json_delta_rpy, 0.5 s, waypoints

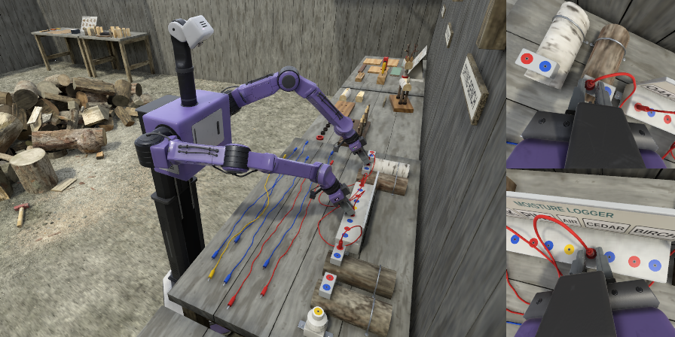R 692 117 83, 57 23 -79, 37 -93 0, 22. L 678 481 115, 59 16 -79, 27 -96 0, 22. Base. Camera 821 -894 883, -41 74 -53, 88 47 -2

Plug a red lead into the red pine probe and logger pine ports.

{"right": {"position": {"x": -55.0, "y": -54.1, "z": 59.5}, "rotation": {"roll": -8.9, "pitch": 6.0, "yaw": 5.8}}, "left": {"position": {"x": -35.8, "y": -4.4, "z": 39.1}, "rotation": {"roll": 4.8, "pitch": 6.6, "yaw": -6.3}}}
